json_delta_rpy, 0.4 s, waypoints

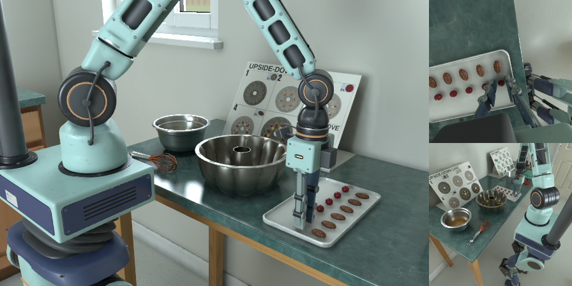R 311 -344 35, -1 0 -100, -100 -3 1, 25. Base. Camera -386 -697 473, 71 62 -34, 66 -75 0

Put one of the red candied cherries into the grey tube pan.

{"arm": {"position": {"x": -0.3, "y": 0.2, "z": -4.1}, "rotation": {"roll": -0.1, "pitch": -0.1, "yaw": 0.0}}, "base": {"forward": 0.1, "left": -0.1, "turn_left": 0.0}}
